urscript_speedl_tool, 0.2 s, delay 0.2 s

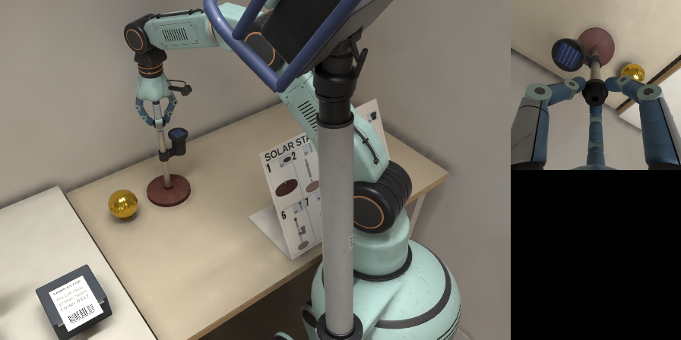R -245 760 1036, 0 100 0, -72 0 -70, 28, tips 0 -23 146, 19 11 146, -18 11 146. Base. Camera 1020, 1 67 74, 100 -2 0

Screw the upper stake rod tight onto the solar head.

speedl(in_tool([0.000, -0.001, 0.002, 0.00, -0.01, 2.25]), a=5)
rq_move(232)
set_thumb([0.000, 0.000, 0.000])
set_index([0.000, 0.000, 0.000])
set_middle([0.000, 0.000, 0.000])
set_base([0.000, 0.000, 0.00])
